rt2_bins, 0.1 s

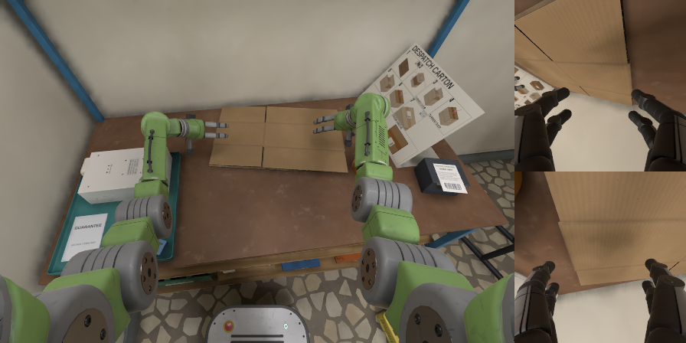R 771 -301 91, 53 9 -84, 1 99 11, 126, tips 18 -74 147, 18 74 147, -18 74 147, -18 -74 147. L 760 163 93, 56 -55 -62, 42 84 -36, 90, tips 18 53 146, 18 -53 147, -18 -53 147, -18 53 146. Base. Head 0 55. Camera 107 0 754, 57 0 -82, 0 -100 0

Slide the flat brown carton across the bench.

0 127 128 120 128 128 128 0 128 128 128 128 128 128 128 128 128 128 128 128 127 128 121 128 128 128 73 128 128 128 128 128 128 128 128 128 128 128 128 128 128 128 128 128
